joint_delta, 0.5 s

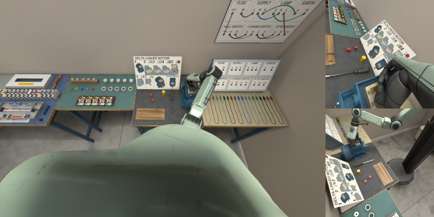R joints 11 34 73 32 -92 -61, 713 -2 188, -2 -3 -100, 56 83 -4, 0, tips 20 44 129, 26 66 130, 8 53 87, -14 49 78. Torso joints 752. Base. Camera 89 22 914, 46 15 -88, 31 -95 0

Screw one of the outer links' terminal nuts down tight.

R501504495499504499505t502495499i499507500m500500499r500500500 B500500499
